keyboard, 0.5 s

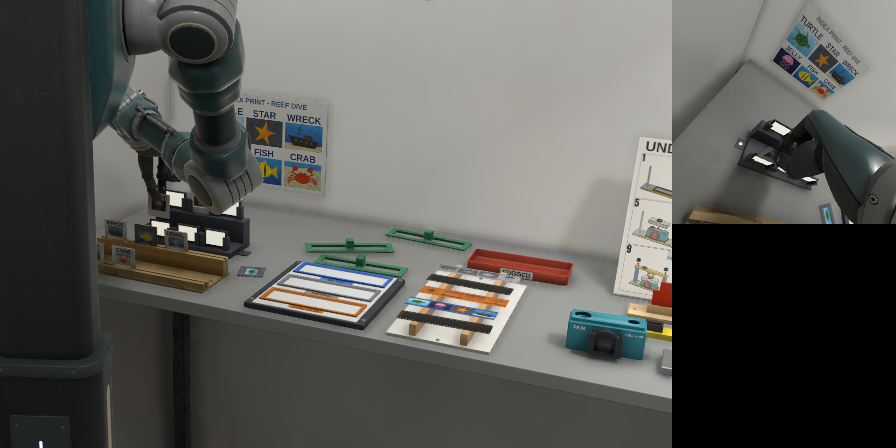R -323 546 1809, 3 100 5, 48 -6 87, 0, tips 16 38 124, 17 51 125, 6 45 62, -10 43 56, -22 42 51. Base. Camera 651, 1 31 95, 100 -4 0

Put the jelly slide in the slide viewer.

> f12 s1 i2 l1
